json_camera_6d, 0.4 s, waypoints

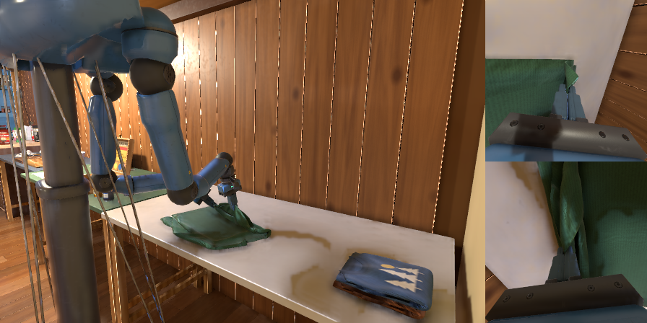R -40 205 1230, 19 93 30, -79 33 -52, 4. L -151 217 1363, 57 62 54, 57 -77 28, 6. Base. Camera 482, 0 -98 -17
{"right": {"position": [-0.040, 0.205, 1.230], "rotation": [0.585, 0.144, -0.798, -0.790, 0.325, -0.520], "gripper": 0.004}, "left": {"position": [-0.151, 0.217, 1.363], "rotation": [-0.588, -0.148, 0.796, 0.573, -0.770, 0.280], "gripper": 0.006}, "base": [0.000, 0.000, 0.000]}

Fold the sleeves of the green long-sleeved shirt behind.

{"right": {"position": [-0.057, 0.202, 1.217], "rotation": [0.584, 0.140, -0.799, -0.765, 0.424, -0.485], "gripper": 0.003}, "left": {"position": [-0.151, 0.216, 1.364], "rotation": [-0.588, -0.148, 0.795, 0.572, -0.772, 0.279], "gripper": 0.004}, "base": [0.000, 0.000, 0.000]}
